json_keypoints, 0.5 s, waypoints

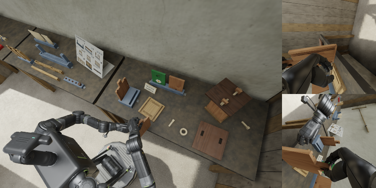R 448 -149 276, 71 1 -71, -2 100 -1, 10, tips 15 31 124, 25 56 125, 5 57 125, -10 43 56, -22 41 51. L 410 -50 92, 76 7 -64, -9 100 0, 14, tips 15 -32 124, 23 -61 125, 6 -61 125, -10 -41 66, -21 -39 60. Base. Camera 332 -444 1251, 25 39 -89, 67 -73 -13
{"right": {"points": [363.5, -150.7, 361.3, 448.6, -164.5, 276.4, 447.9, -134.1, 276.2], "thumb": [14.7, 31.2, 124.4], "index": [24.5, 56.4, 125.2], "middle": [4.9, 56.7, 125.0], "ring": [-10.3, 42.7, 55.8], "little": [-21.8, 41.5, 50.9]}, "left": {"points": [318.3, -58.9, 169.3, 408.1, -33.2, 92.1, 411.3, -67.3, 92.0], "thumb": [15.0, -32.1, 124.3], "index": [23.4, -61.3, 125.0], "middle": [5.9, -61.4, 124.8], "ring": [-9.9, -40.5, 66.1], "little": [-21.4, -39.3, 59.8]}, "base": [0.0, 0.0, 0.000]}

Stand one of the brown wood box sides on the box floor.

{"right": {"points": [375.1, -147.7, 351.2, 461.9, -155.5, 268.1, 461.6, -135.5, 268.4], "thumb": [16.1, 55.1, 115.4], "index": [21.5, 45.4, 120.2], "middle": [4.9, 45.3, 119.0], "ring": [-10.6, 42.2, 56.2], "little": [-21.4, 41.4, 51.0]}, "left": {"points": [318.2, -59.2, 169.3, 408.0, -33.4, 92.0, 411.1, -67.7, 92.0], "thumb": [14.7, -31.8, 124.4], "index": [23.4, -61.4, 125.0], "middle": [5.8, -61.3, 124.7], "little": [-20.9, -39.2, 59.0]}, "base": [0.2, -0.2, 0.000]}
